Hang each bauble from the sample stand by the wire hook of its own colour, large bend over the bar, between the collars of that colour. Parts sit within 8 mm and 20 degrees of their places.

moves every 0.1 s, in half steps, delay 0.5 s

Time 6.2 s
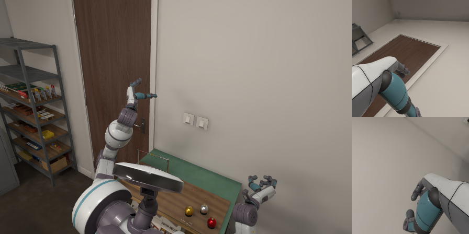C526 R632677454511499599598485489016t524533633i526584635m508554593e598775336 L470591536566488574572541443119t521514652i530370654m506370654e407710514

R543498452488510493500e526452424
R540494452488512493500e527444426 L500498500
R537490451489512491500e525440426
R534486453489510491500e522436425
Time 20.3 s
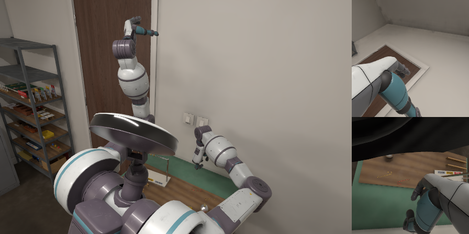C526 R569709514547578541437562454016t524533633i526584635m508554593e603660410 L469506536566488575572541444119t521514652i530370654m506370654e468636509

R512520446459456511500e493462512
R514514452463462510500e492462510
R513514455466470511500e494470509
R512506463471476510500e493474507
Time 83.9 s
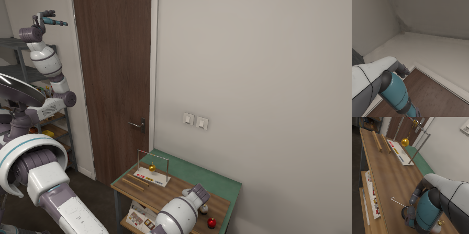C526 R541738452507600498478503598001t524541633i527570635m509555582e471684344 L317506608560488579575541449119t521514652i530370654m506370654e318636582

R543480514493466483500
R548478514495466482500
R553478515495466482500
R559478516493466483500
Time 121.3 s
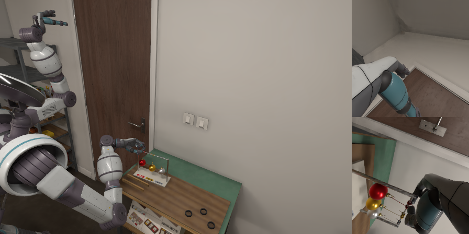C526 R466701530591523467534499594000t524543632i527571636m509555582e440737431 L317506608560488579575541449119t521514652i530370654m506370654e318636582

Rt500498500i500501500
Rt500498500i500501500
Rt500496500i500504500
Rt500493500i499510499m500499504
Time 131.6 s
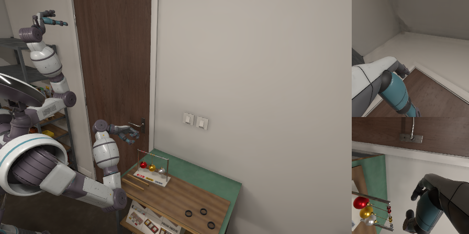C526 R453684535586543471534496594016t524532633i525584635m509554593e435732453 L317506608560488579576541449119t521514652i530370654m506370654e318636582

hold
hold
hold
hold
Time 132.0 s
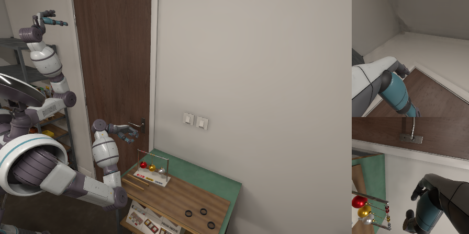C526 R452683535586541470534497594016t524532633i525584635m509554593e436731454 L317506608560488579575541449119t521514652i530370654m506370654e318636582

hold
hold
hold
hold
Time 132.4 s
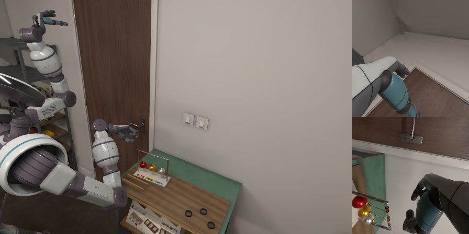C526 R452683536586541470534497594016t524532633i525584635m509554593e436731454 L317506608560488579575541449119t521514652i530370654m506370654e318636582

hold
hold
hold
hold
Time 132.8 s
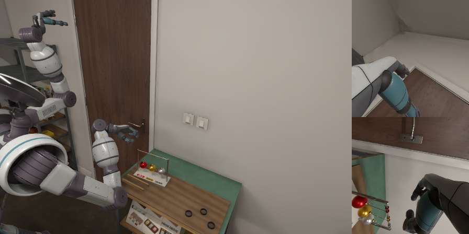C526 R452683535586541470534497594016t524532633i525584635m509554593e436731454 L317506608560488579575541449119t521514652i530370654m506370654e318636582

done
